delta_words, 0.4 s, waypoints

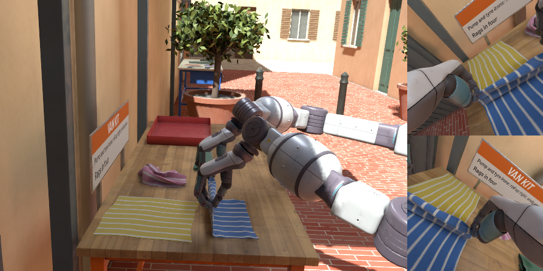R 47 503 1376, -1 100 0, -100 -1 0, 0, tips 20 52 152, 28 69 154, 6 66 153. L 49 500 1124, -3 100 -1, 100 3 -1, 0, tips 21 -52 151, 30 -70 154, 6 -69 152. Base. Camera 1459, 1 26 97, 100 -4 0

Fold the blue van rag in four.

R left 18 down 3 tipleft 1t504521491i501484494m501494498 L left 17 down 7 tipleft 1t502480491i499515494m500504498 B500500500
